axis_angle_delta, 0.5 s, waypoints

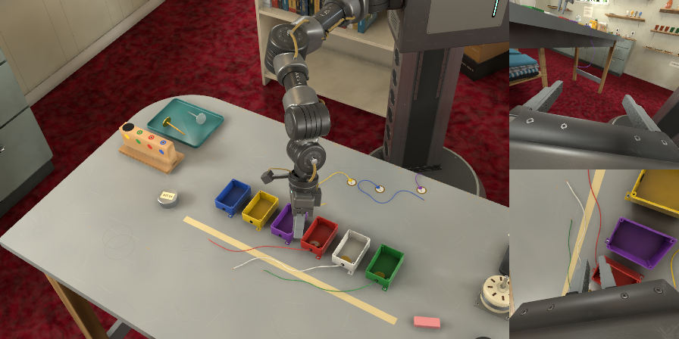R 669 -543 919, 33 -16 -93, -94 2 -34, 18. L 474 137 744, -14 -98 -13, -99 14 -3, 110. Camera 1514 -609 2062, -68 -2 -73, 7 99 -8

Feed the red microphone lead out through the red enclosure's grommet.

right position: 1.0 -1.1 -0.3; rotation: 0.34 0.02 -0.94 9.8
left position: 0.0 0.0 0.0
